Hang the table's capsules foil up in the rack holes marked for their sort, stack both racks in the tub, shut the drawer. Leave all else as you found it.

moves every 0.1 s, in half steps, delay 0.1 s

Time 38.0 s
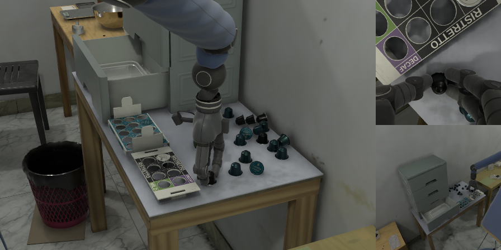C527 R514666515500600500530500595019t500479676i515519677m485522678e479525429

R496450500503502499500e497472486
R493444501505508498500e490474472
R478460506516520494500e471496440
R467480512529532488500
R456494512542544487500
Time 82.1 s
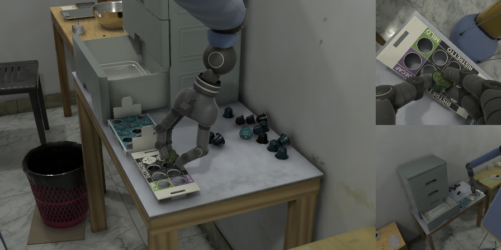C527 R492655512455589491431473567018t500480676i515518677m485522678e485517442

R476502442470540514500m500493498e506494511
R487504469482522508500e506500516
R492508488e508508518
R495510496497502501500
R498506499
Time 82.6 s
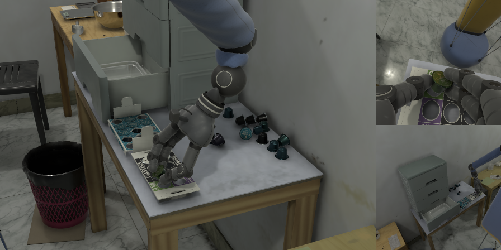C527 R488657501444582488455482587018t500479676i515518677m485521678e485517442

hold
hold
hold
R501502503t500502499m500497499
R506506502t500499500m500499500
R504504502t500498500i500502500m500502500
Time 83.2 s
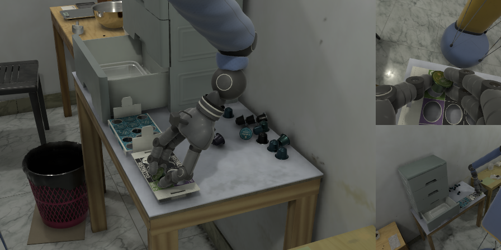C527 R489659501444582488455482588018t500479676i515518677m485522678e486518444

Rt500497500i500503500m500503500
R496496500t500497500i500505500m500504500
R496492500t500492500i500509500m500507500
R497484501t500487500i500515501m500512500
R501478503
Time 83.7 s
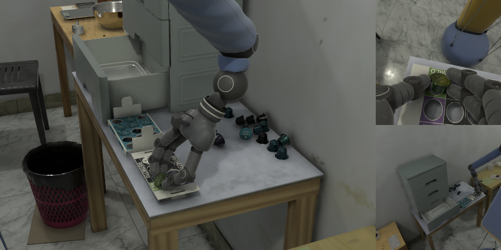C527 R489658501444582488455482587031t500472677i515525677m485527679e486517443

R513482510503496497500
R529490519509492495500m500502499
R552494532515484489500
R573496543520480484500
R585498550520476482500e511488537
